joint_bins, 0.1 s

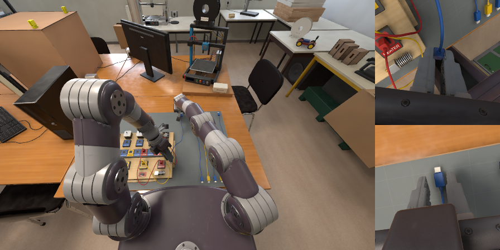R joints -21 72 14 27 -14 41 30, 696 21 61, 45 0 -89, 0 -100 0, 27. L joints -5 18 16 124 -146 -43 -59, 299 81 148, -28 -36 -89, -49 -74 46, 14. Torso joints 626. Base. Camera 19 -2 765, 62 -2 -79, -3 -100 0

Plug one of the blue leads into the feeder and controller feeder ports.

127 123 134 131 123 121 133 72 128 128 128 128 128 128 128 0 128 128 128 128
